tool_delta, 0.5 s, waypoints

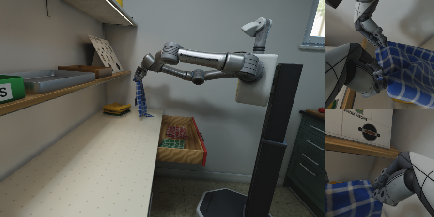R -190 170 1611, -42 91 1, -69 -33 64, 0, tips 17 40 134, 24 55 136, 6 56 136, -11 51 132. L -192 170 1470, -45 88 14, 17 24 -96, 0, tips 18 -43 133, 24 -59 135, 6 -60 135, -11 -56 131. Base. Camera 1313, 2 26 97, 100 -7 0

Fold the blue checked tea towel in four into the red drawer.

R500499501t501512497i498492497m500495497r500500500 L503501501t500494498i499503499m500501499r500499500 B500500500
